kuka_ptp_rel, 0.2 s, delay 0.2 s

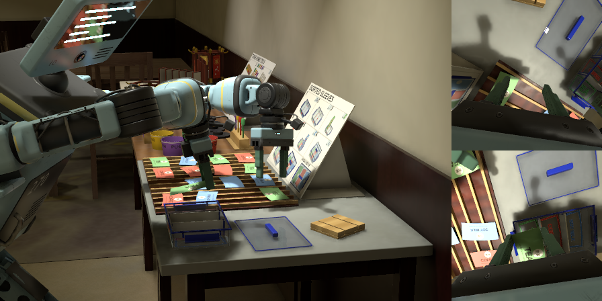R joints 140 -6 -98 82 96 -79 68, 487 126 109, 19 5 -98, 34 -94 2, 56. L joints 124 40 -83 71 98 -89 -16, 635 264 96, 1 -23 -97, -74 -66 14, 67. Torso joints 305. Base. Camera 807 -1562 625, -16 96 -25, 99 16 0

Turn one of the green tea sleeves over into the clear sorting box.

R: GRIP(54.1)
L: PTP_REL {A1 -0.76, A2 -1.70, A3 -1.89, A4 -2.29, A5 -3.82, A6 0.04, A7 -7.89}
